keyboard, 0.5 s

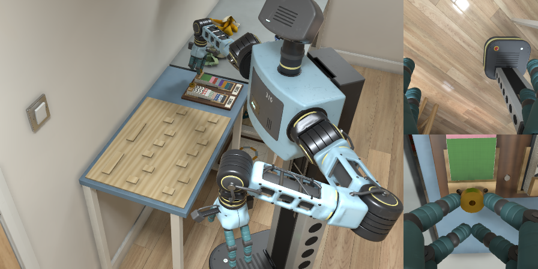R -4 1213 1801, -11 99 3, -37 -2 -93, 20, tips 18 -17 131, 19 20 132, -19 8 128, -19 -7 128. L 77 891 634, 0 100 0, -35 0 94, 112, tips 19 66 131, 19 -66 131, -19 -66 131, -19 66 131. Base. Camera 1288, 1 67 74, 100 -2 0

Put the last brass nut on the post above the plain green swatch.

R> d1 f8 x15
